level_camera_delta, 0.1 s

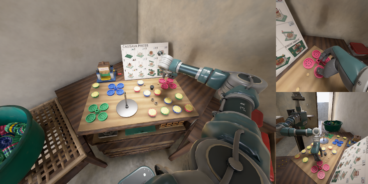R 224 441 589, -13 93 33, 94 1 33, 29, tips 14 25 124, 24 69 126, 7 69 125, -10 40 66, -21 39 60. Base. Head -28 46. Camera 553, 0 72 69, 100 0 0

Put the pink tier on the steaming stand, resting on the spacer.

R522514518500519499501t500500500i500499500m500500501r500500499l500500500 B500500500 E500500
